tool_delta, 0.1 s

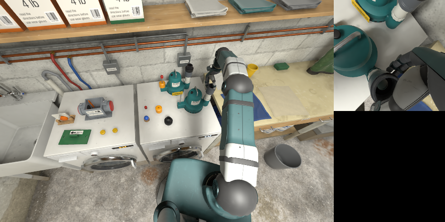R 308 689 626, 16 80 -58, -22 60 77, 66, tips 14 7 124, 21 88 126, 4 88 125. Base. Head 15 58. Camera 879, 0 85 53, 100 0 0

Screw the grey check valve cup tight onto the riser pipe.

R498501500500533544484t502516500i500491500m500495499 B500500500 E499500
